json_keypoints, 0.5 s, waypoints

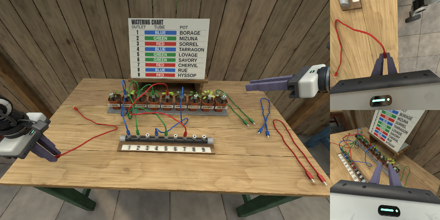R 515 -379 285, 70 45 -56, 54 -84 0, 24. L 435 357 104, 3 1 -100, -99 13 -2, 13. Base. Head -8 45. Camera 150 -11 576, 70 -10 -71, -14 -99 0
{"right": {"points": [431.5, -432.6, 352.3, 503.3, -360.1, 285.5, 527.3, -397.5, 285.4]}, "left": {"points": [431.9, 355.9, 224.2, 418.4, 359.5, 103.8, 451.5, 355.2, 104.6]}, "base": [0.0, 0.0, 0.000], "head": [-0.136, 0.792]}

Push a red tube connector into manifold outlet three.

{"right": {"points": [431.3, -432.6, 352.3, 503.2, -360.2, 285.4, 527.1, -397.7, 285.3]}, "left": {"points": [382.3, 310.1, 234.3, 379.5, 295.1, 114.8, 392.2, 279.9, 118.1]}, "base": [-0.1, 0.0, 0.000]}
